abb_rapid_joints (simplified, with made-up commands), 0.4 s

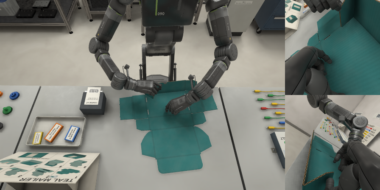R joints 21 36 -30 97 101 -63 -66, 388 -85 924, 0 50 -87, 11 86 50, 26, tips 16 19 106, 16 75 107, 6 43 74, -10 40 66, -21 40 60. L joints 43 19 -50 76 69 -68 -46, 478 25 866, 0 -1 -100, -14 99 -1, 52, tips 15 0 124, 14 -91 125, 6 -44 72, -10 -41 65, -21 -39 58. Torso joints 387. Base. Camera 897 -156 1740, -51 0 -86, 3 100 -2
T_ROB_R: MoveAbsJ [20.5,35.7,-30.3,96.8,100.6,-63.5,-65.8], v10, fine, tool0;
T_ROB_R: g_MoveTo 25.8;
T_ROB_R: Set_thumb [15.5,18.5,106.0];
T_ROB_R: Set_index [16.2,75.2,107.4];
T_ROB_R: Set_middle [5.8,43.3,73.7];
T_ROB_R: Set_ring [-10.0,40.1,66.4];
T_ROB_R: Set_little [-21.4,39.5,60.0];
T_ROB_L: MoveAbsJ [43.3,18.8,-50.3,76.5,69.0,-67.7,-46.4], v10, fine, tool0;
T_ROB_L: g_MoveTo 52.4;
T_ROB_L: Set_thumb [15.4,0.2,123.8];
T_ROB_L: Set_index [13.9,-91.0,125.2];
T_ROB_L: Set_middle [6.3,-43.5,72.5];
T_ROB_L: Set_ring [-10.0,-40.7,64.9];
T_ROB_L: Set_little [-21.4,-39.4,58.3];
Set_torso [387.2];
Set_base [0.0,0.0,0.0];

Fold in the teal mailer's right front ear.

T_ROB_R: MoveAbsJ [22.0,32.1,-34.1,92.0,103.5,-67.2,-53.4], v100, fine, tool0;
T_ROB_R: Set_thumb [16.6,18.5,106.0];
T_ROB_R: Set_index [15.7,75.2,107.3];
T_ROB_R: Set_middle [5.8,43.4,73.8];
T_ROB_R: Set_ring [-10.1,40.1,66.7];
T_ROB_R: Set_little [-21.2,39.5,60.0];
T_ROB_L: MoveAbsJ [42.6,18.6,-50.8,75.2,68.9,-67.2,-47.5], v30, fine, tool0;
T_ROB_L: g_MoveTo 51.0;
T_ROB_L: Set_thumb [14.5,-1.6,124.1];
T_ROB_L: Set_index [14.9,-92.3,125.4];
T_ROB_L: Set_middle [6.3,-43.5,72.6];
T_ROB_L: Set_ring [-10.0,-40.7,65.1];
T_ROB_L: Set_little [-21.3,-39.4,58.1];
Set_base [-0.2,0.0,0.0];
